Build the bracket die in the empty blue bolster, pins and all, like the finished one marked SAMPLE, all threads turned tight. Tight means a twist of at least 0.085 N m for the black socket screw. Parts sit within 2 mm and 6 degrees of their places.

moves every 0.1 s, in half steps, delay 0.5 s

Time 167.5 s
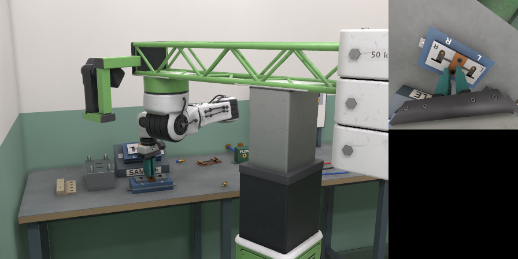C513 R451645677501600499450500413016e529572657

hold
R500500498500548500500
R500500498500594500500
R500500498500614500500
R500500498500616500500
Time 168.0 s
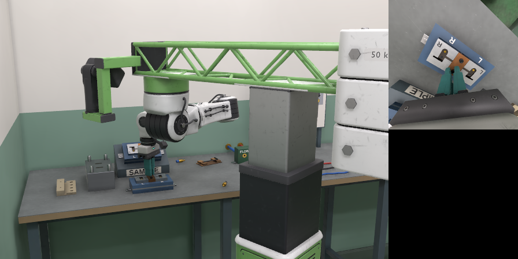C513 R451645677501600500452500412009e529572657

R500500498500618500500e504516497
R500500498500618500500
R500500498500616500500
R498500498500616500500
R498500498500616500500e500516498
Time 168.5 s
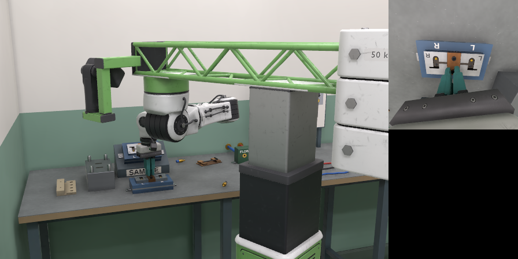C513 R451645677501600500402501479009e529573656

R498500498500616500500
R498500498500618500500e498520498
R498500498500618500500
R498500498500616500500
R498500500500616500500e498518498
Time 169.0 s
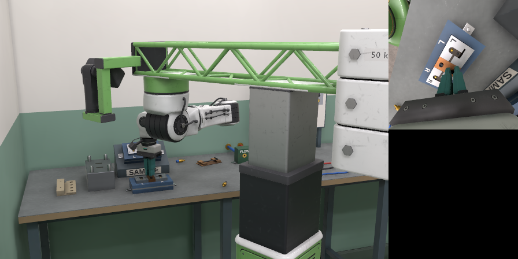C513 R451645677501600499435501576009e530577656

R498500500502616498500
R498500500502618498500e501526496
R498500500502618500500
R498500500502616500500
R498500500502616500500
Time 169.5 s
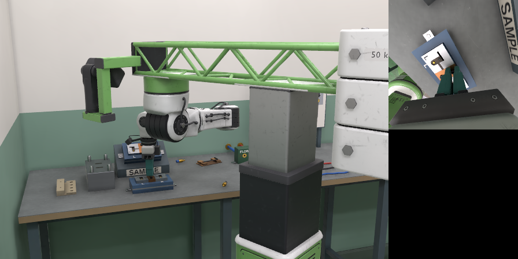C513 R451645677501600499535501594009e530581655

R498500500500616500500
R498500500500616500500
R500500500502618500500e497528494
R500500500502618500500
R500500500500616500500
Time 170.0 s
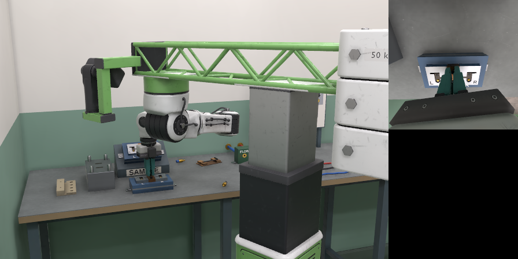C513 R451645677501600500597499524009e530586654

R500500500500614500500
R500500500500616498500e493534493
R500500500500616498500
R500500500500608500510
R500500498500568500507
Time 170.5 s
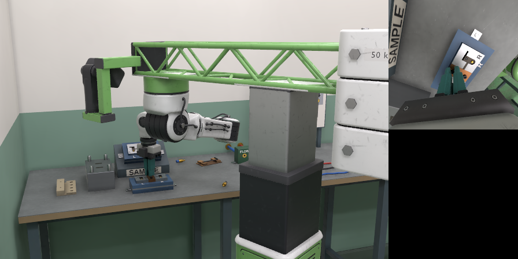C513 R451645677501600499559499419009e529593653

hold
hold
hold
R500500500500500500500
R500500500500492500500
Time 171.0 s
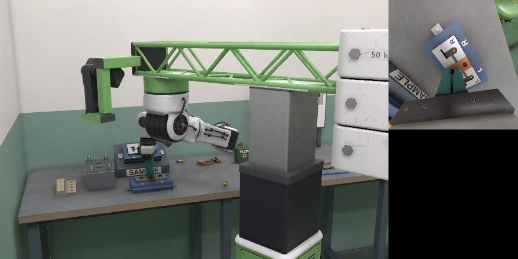C513 R451645677501600499481499402008e528600651

R500500500500452500500
R500500500500410500500
R500498500500388502500
R500498500500384502500
R500500500500384500500
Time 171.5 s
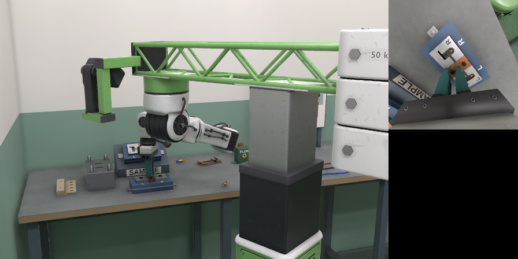C513 R451646677501600499482499402016e528600651

R500500500498384500500e501478506
R500498500498384502500
R500500500500386502500
R500500500500386502500
R500498500500384500500
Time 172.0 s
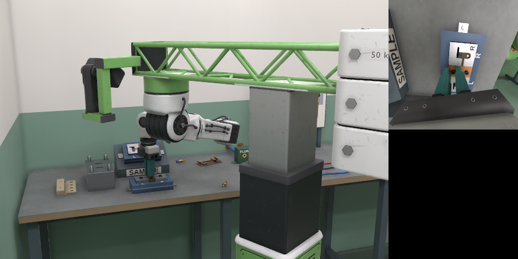C513 R451646677501600500578499437016e529592653

R500498500500384500500e501482504
R500498498498384502500
R500500500498384502500
R502500500500384500500
R500500500500384500500
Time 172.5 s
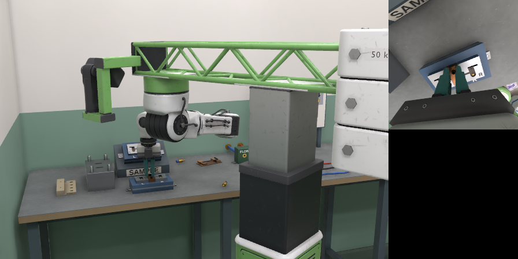C513 R451646677501600500593499538016e530586654

R500498500498384502500e500486502
R500498500498386502500
R500500500500386502500
R500500500500384500500
R500500500500384500500e500488502
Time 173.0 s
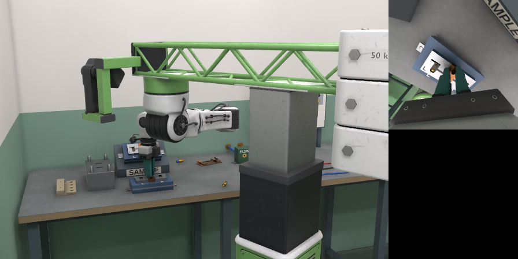C513 R451646677501600500521500598016e530580655

R500498500498384500500
R500498500498384502500
R500500500498384502500
R500500498500384500500e502492500
R500500500500384500500
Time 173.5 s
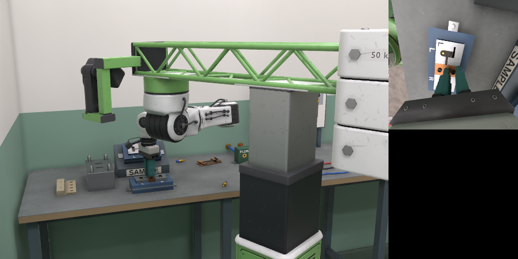C513 R451646677501600500425501566016e530576656

R500498500498384502500
R500498500498386502500
R500500500500392500484e502496500
R500500500500432500500
R500500500500474500500
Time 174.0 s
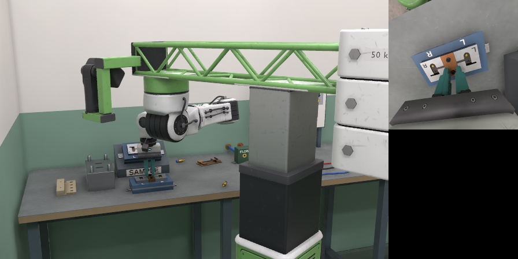C513 R451646677501600500406501465016e529573656

hold
hold
hold
hold
hold
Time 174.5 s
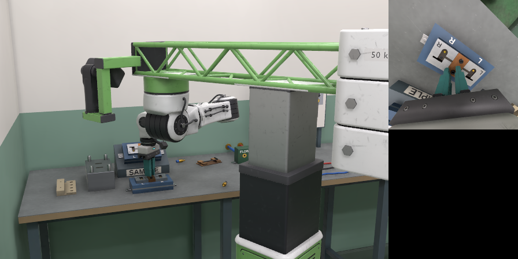C513 R451646677501600499455500411009e529572657

R500500498500548500500
R500500498500596500500
R500500498500614498500
R500500498500616498500e502514498
R500500498500616500500
R500500498500616500500
R500500498500618500500
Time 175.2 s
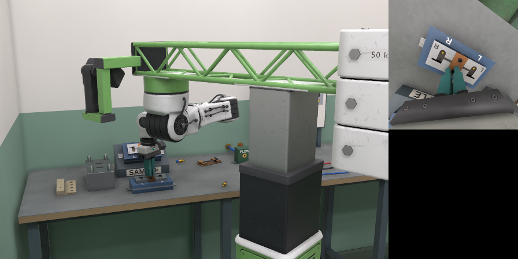C513 R451646677501600499420500440009e529573657

R498500498500618500500
R498500498500616498500e502518498
R498500498500614498500
R498500498500614500500
R498500498502616500500
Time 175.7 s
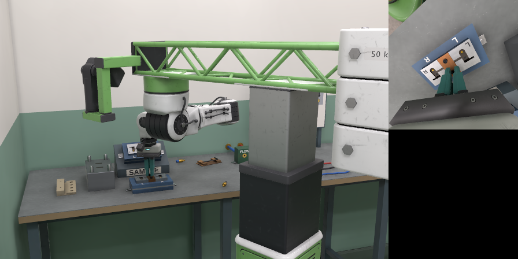C513 R451646677501600499409501542009e530575656

R498500498502616500500e502516496
R498500500500616500500
R498500500500616500500
R498500500502616500500e499526496
R498500500502616500500
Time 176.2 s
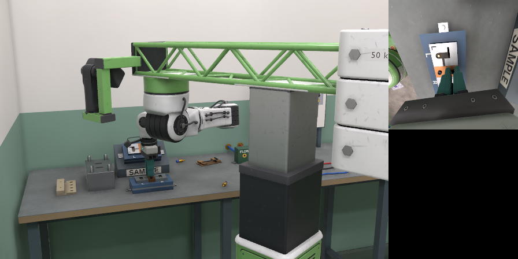C513 R451646677501600499482501598009e530579656

R498500500500616500500
R498500500500616500500
R498500500502616500500
R500500500502614498500e501526494
R500500500500614500500
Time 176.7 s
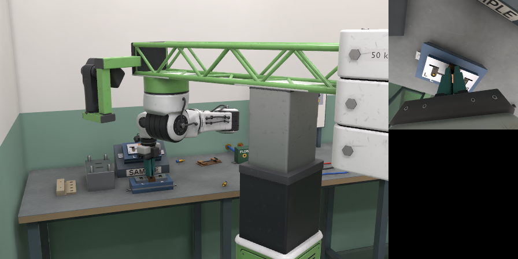C513 R451646677501600499584500554009e530584655

R500500500500616500500
R500498500500616500500
R500500500500616498500
R500500500500616498500e493532493
R500500500500616498500
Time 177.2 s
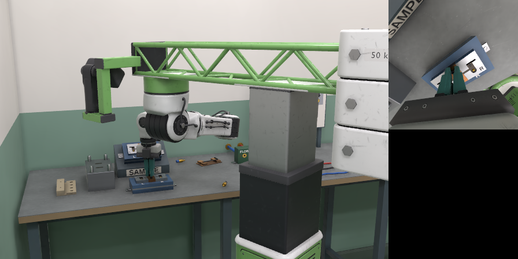C513 R451646677501600499592499462009e530590653

R500500500502608500510
R500500498502568500507
R500498498500526500500
hold
hold
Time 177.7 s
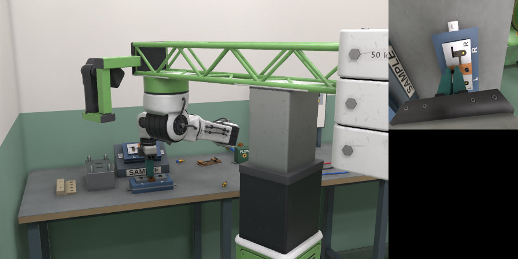C513 R451646677501600499500499400009e528598652

R500500500
R500500500500490500500
R500500500500452500500
R500500500500410500500
R500500500498388500500
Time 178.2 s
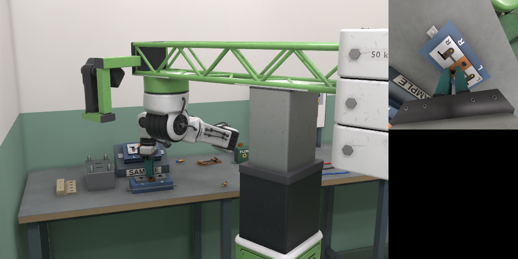C513 R451646677501600499479500402016e528600651

R500498500498384500500
R500498500500384502500e505476505
R500500500500384502500
R500500500500384502500
R500498500498386500500
